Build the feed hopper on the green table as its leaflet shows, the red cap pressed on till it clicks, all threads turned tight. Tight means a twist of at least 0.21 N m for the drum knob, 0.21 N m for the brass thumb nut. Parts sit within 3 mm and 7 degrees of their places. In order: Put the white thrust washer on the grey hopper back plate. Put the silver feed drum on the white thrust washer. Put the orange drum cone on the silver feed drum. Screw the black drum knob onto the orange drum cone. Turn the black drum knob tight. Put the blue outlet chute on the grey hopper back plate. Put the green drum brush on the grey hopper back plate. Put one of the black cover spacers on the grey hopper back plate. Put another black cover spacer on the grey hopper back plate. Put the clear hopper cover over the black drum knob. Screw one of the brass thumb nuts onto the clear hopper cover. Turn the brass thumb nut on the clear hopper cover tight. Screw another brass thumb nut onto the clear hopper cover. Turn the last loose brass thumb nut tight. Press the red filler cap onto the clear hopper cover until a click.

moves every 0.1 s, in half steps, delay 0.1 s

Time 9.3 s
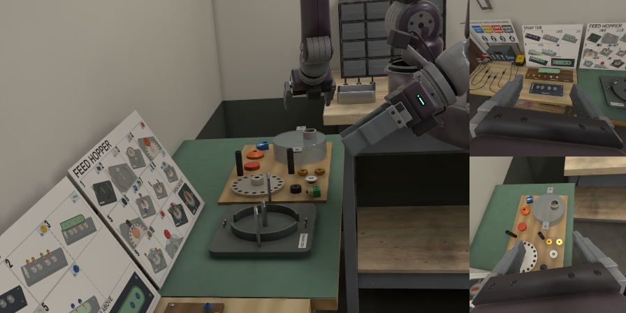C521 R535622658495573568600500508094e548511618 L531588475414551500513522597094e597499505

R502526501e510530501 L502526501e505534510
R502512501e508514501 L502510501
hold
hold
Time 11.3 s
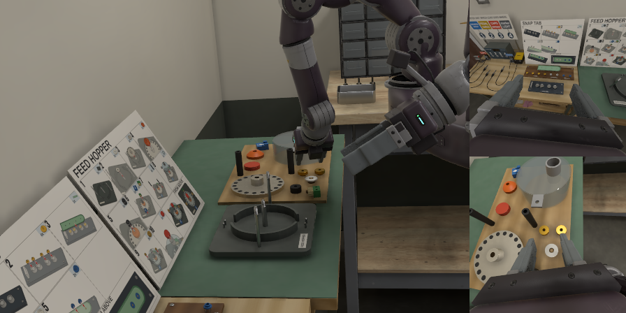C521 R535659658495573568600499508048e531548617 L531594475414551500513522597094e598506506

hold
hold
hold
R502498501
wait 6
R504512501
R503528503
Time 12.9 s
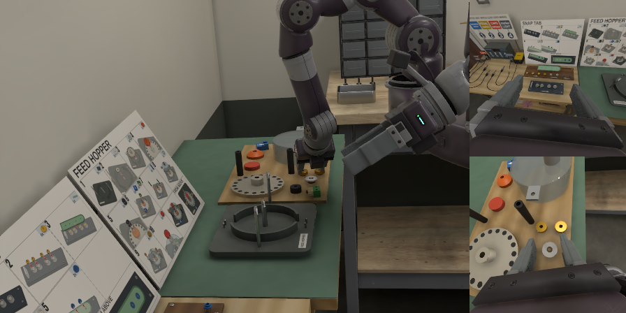C521 R535668658495573568600500508048e528558618 L531594475414551500513522597094e598506506

hold
R502504501
R500500500
hold
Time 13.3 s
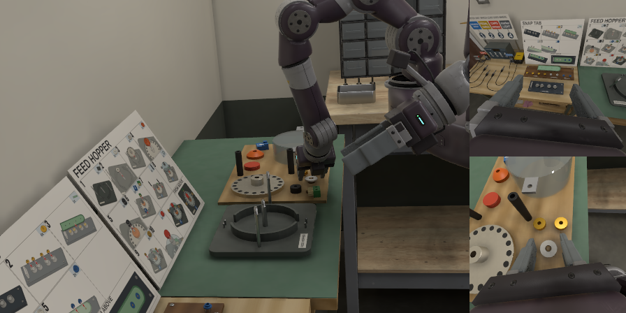C521 R535671658494573568600500508048e528560618 L531594475414551500513522597094e598506506

hold
R502498501500500500460
R502498501500500500460
R502498501500500500460
R502498501500500500490
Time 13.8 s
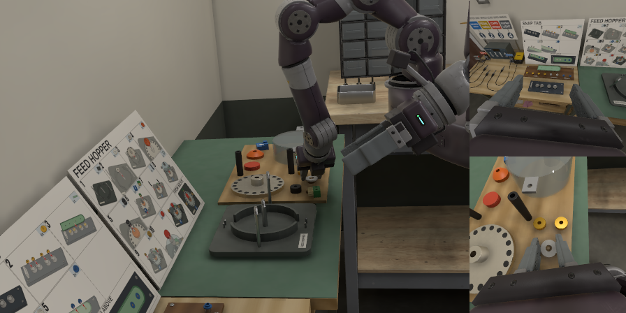C521 R535670658494573568600500508032e528560618 L531594475414551500513522597094e598506506

R502498501500502500490
R500500500500500500490
R500500500500500500500
hold
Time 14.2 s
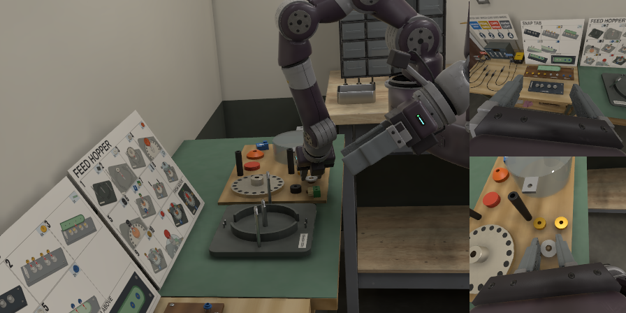C521 R535670658495573568600500508032e528560618 L531594475414551500513522597094e598506506

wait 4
R502478501
R503458499
R496446488500494500500
R485446470500486500500
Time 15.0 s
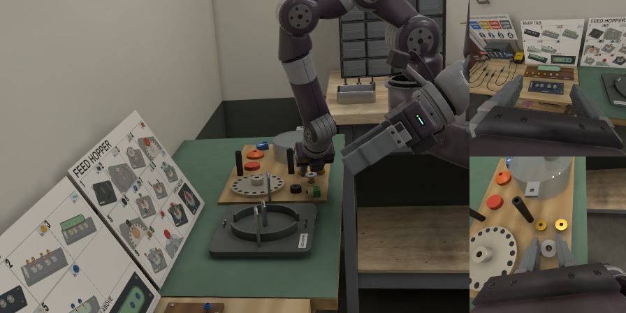C521 R535665658494573568600500508032e530552617 L531594475414551500513522597094e598506506

R469450443500476500500
R455456421502468501500
R447458408502464501500
R444460403500460500500
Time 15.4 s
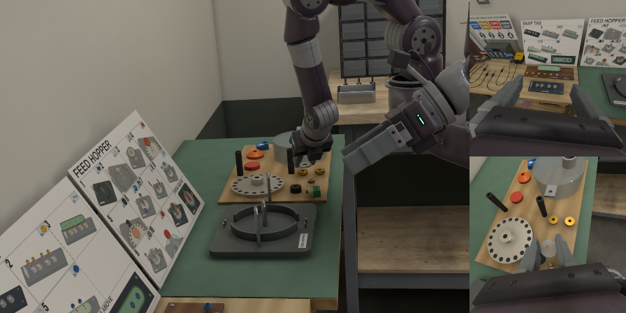C521 R527655645481573566596501526032e535543603 L531594475414551500513522597094e598506506

R446466404498460499500
R446472404498460499500
R447482402500460500500
R445488399500458500500
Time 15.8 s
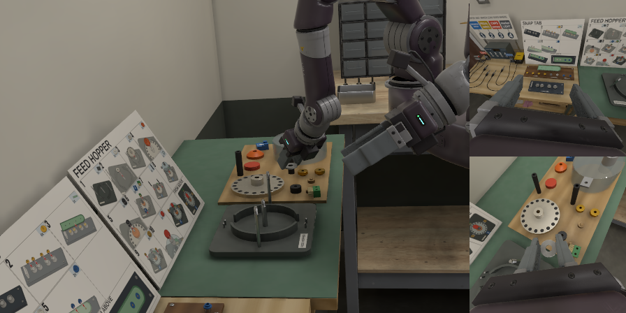C521 R516648625464573558585500552032e542537592 L531594475414551500513522597094e598506506

R445496399500458500500
R445502401498458499500
R448506404498460499500
R453506413499464502500
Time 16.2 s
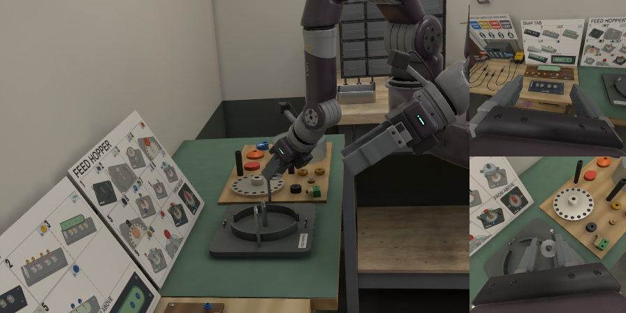C521 R504648605450573546567499574032e544538584 L531594475414551500513522597094e598506506

R467512436499474502500
R479516461497482501500
R491514482
hold
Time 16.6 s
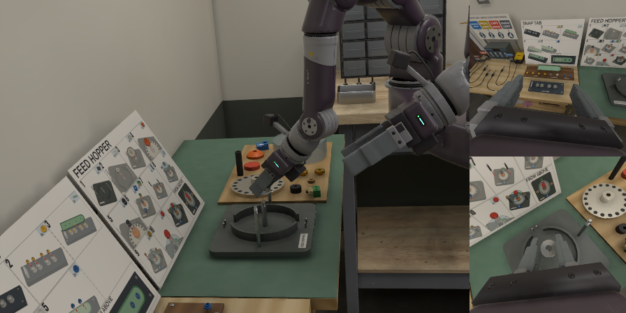C521 R498651593442573537554500584032e544541581 L531594474414551500513522597094e598506506

R502502501
hold
hold
hold
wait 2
